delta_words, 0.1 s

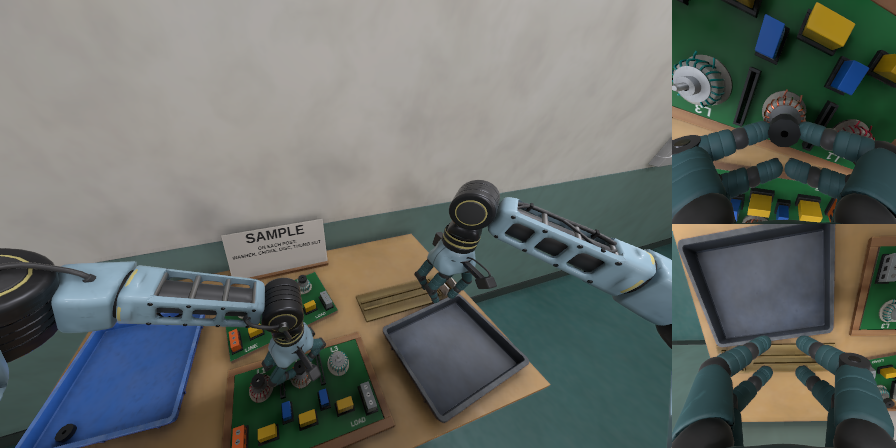R 231 413 324, 0 100 0, -96 0 -28, 24, tips 19 -20 131, 19 20 131, -19 20 131, -19 -21 131. L -90 551 227, 0 100 0, -78 0 -63, 19, tips 19 18 108, 19 -18 109, -19 -9 104, -19 9 104. Base. Camera 589, 0 58 81, 100 0 0

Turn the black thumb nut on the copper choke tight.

R right 0t500500500i500500500m500499500r500500500 L right 4 up 1 away 2 cw 13 close 1t500501500i500499500m500499500r500500500 B500500500
